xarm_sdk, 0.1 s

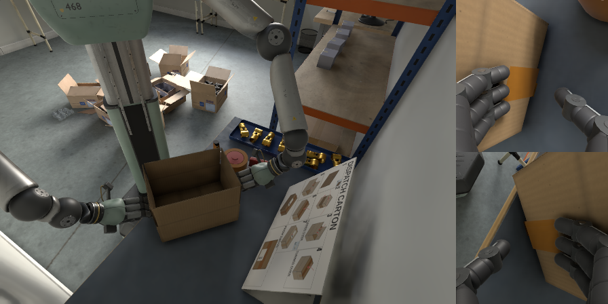R 446 -35 57, -17 69 -70, 20 72 66, 51, tips 0 -34 145, 23 33 147, 0 34 147, -23 33 147. L 457 309 58, -21 -68 -70, -15 73 -66, 51, tips 0 35 145, 23 -33 146, 0 -34 147, -23 -33 147. Base. Camera 914 64 776, -64 27 -72, 35 94 4
right.set_servo_cartesian([446.4, -35.0, 56.7, 136.7, -14.8, 178.4])
right.set_gripper_position(341)
right.move_thumb(0.0, -34.2, 144.7)
right.move_index(23.0, 33.2, 146.6)
right.move_middle(0.0, 34.1, 146.6)
right.move_ring(-23.0, 33.3, 146.5)
left.set_servo_cartesian([456.9, 308.7, 57.9, -136.6, -15.0, 178.2])
left.set_gripper_position(343)
left.move_thumb(0.0, 35.0, 145.1)
left.move_index(23.0, -33.1, 146.4)
left.move_middle(0.0, -33.5, 146.7)
left.move_ring(-23.0, -32.7, 146.5)
base.move(0.0, 0.0, 0.0)

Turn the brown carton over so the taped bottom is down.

right.set_servo_cartesian([447.7, -32.5, 57.0, 136.8, -15.0, 178.2])
right.set_gripper_position(357)
right.move_thumb(0.0, -34.6, 144.8)
right.move_index(23.0, 39.4, 147.2)
right.move_middle(0.0, 36.1, 146.7)
right.move_ring(-23.0, 33.0, 146.5)
left.set_servo_cartesian([457.3, 305.4, 57.9, -136.6, -15.1, 177.8])
left.set_gripper_position(357)
left.move_thumb(0.0, 34.8, 145.1)
left.move_index(23.0, -33.5, 146.5)
left.move_middle(0.0, -36.3, 146.5)
left.move_ring(-23.0, -40.0, 147.3)
base.move(0.1, 0.0, 0.0)
